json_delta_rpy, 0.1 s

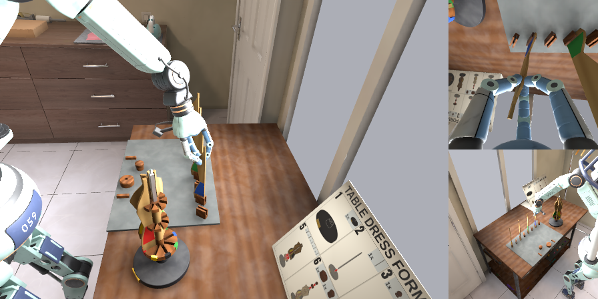R 546 126 194, 32 -18 -93, 49 87 0, 1, tips 0 -10 146, 6 5 144, -5 5 145. Base. Camera 554 -508 717, 8 79 -61, 100 -4 7

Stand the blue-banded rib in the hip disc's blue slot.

{"arm": {"position": {"x": 0.0, "y": 0.0, "z": 17.4}, "grip": 0.06}}
